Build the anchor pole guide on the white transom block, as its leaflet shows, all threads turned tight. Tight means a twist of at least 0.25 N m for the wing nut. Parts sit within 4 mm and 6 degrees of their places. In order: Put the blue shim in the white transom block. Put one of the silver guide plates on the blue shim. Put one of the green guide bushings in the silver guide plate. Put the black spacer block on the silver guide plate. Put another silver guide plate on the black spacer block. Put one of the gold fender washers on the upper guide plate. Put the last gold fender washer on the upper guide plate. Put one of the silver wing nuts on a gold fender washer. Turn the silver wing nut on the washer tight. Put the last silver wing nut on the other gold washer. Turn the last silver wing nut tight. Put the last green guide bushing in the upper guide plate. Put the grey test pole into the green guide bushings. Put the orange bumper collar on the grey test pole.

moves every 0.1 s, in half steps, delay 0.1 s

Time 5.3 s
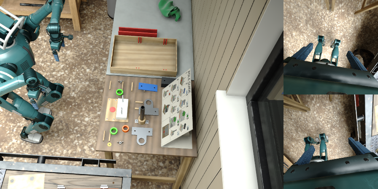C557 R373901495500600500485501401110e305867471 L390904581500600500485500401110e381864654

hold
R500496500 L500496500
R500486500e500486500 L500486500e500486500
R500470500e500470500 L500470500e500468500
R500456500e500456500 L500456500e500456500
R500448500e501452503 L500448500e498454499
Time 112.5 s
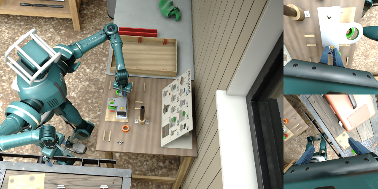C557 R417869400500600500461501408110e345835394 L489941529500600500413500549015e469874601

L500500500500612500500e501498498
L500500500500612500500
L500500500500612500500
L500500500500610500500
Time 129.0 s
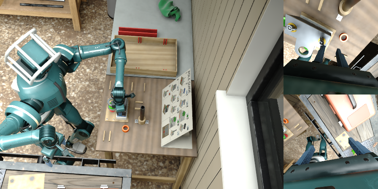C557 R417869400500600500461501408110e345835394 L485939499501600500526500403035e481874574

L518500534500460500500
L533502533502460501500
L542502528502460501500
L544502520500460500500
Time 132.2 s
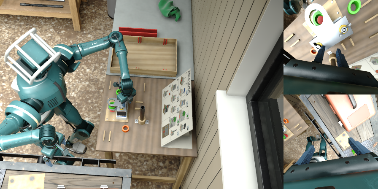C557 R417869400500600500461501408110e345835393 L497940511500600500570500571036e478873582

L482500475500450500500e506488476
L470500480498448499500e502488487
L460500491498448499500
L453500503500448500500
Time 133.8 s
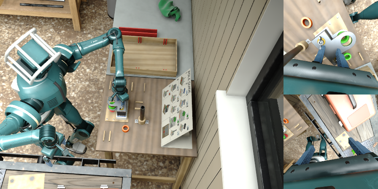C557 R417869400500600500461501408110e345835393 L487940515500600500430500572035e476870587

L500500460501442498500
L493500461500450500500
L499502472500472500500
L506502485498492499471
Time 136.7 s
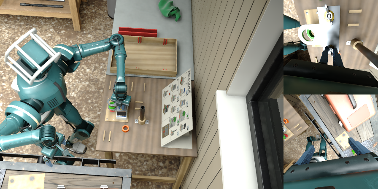C557 R417869400500600500461501408110e345835393 L488941506500600500587500451015e479874580

L499500502500584500500
L500500500500480500500
hold
hold
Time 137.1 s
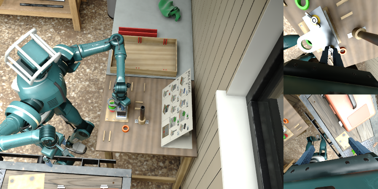C557 R417869400500600500461501408110e345835394 L488941506500600500582500442015e479874580

hold
hold
L500500500500498500517
hold
hold
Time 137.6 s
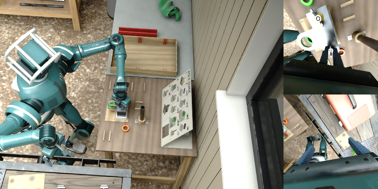C557 R417869400500600500461501408110e345835394 L488941506500600500582500443024e479874580

hold
hold
hold
L500478500
L498456508500502500536
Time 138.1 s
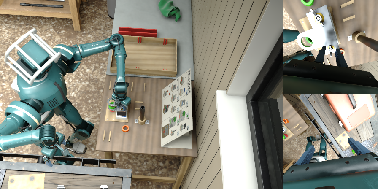C557 R417869400500600500461501408110e345835394 L488940506500600500582500443032e479873580

L496448538
L491458574500502500500
L487476604500504500500
L484492618502504501500
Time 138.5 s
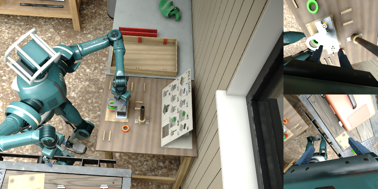C557 R417869400500600500461501408110e345835394 L487931517501600499581499442059e473871594

L485500621502504501500
L485508621502504501500
L486534605502504501500
L488566584
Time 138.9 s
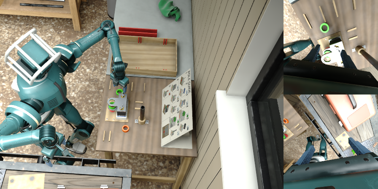C557 R417869400500600501461501408110e345835394 L484932541501600500580499440068e458877615

L494592551502502501500
L497598523
L499582506e505512496
L500558500e508504493
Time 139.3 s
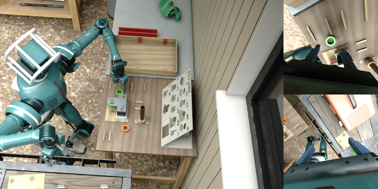C557 R417869400500600500461501408110e345835394 L482950551500600501579501439068e454882618

L500530500500500500500
hold
hold
hold
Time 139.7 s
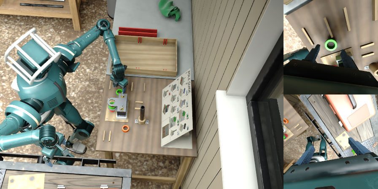C557 R417869400500600500461501408110e345835393 L482956551500600501579501438068e455882618

hold
L501508498
L500518500498500499500
L500524500
L501524503
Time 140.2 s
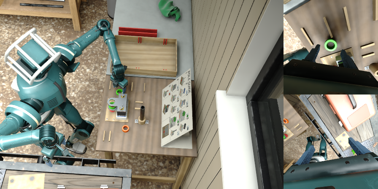C557 R417869400500600500461501408110e345835393 L483958551500600500579500438068e455883618

L502522501
L500522500500502500500
L500520500
L500516500
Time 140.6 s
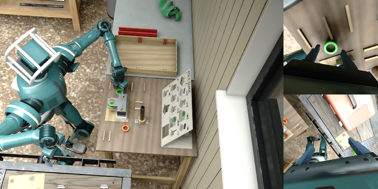C557 R417869400500600500461501408110e345835393 L483963551500600500578500438068e456884617

L500514500
L500512500
L500508500
hold
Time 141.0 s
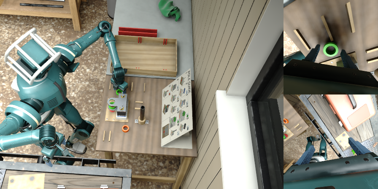C557 R417869400500600500461501408110e345835393 L483965551500600500578500438068e456885616

hold
L500500500500500500467
hold
hold
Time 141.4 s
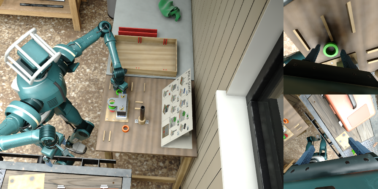C557 R417869400500600500461501408110e345835393 L483966551500600500578500438057e456885616

hold
hold
hold
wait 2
L500476500
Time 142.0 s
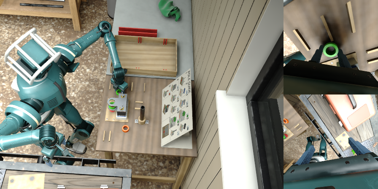C557 R417869400500600500461501408110e345835393 L483966551500600500578500438047e456885616

L499452497
L498432490500498500500
L496420482
L492402471500498500500
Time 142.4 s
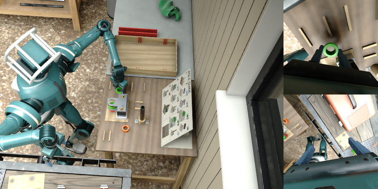C557 R417869400500600500461501408110e345835393 L482955550500600500579500438047e455882617

L489392461500496500500e517468484
L485396443500494500500e534458464
L480414425502494501500e552456443
L474454410502492501500
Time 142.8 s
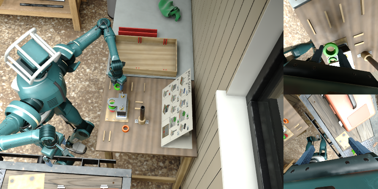C557 R417869400500600500461500408110e345835394 L480934540501600499581499441047e461875611

L473494403499492502500
L476518420499492502500
L484520444
L491512473
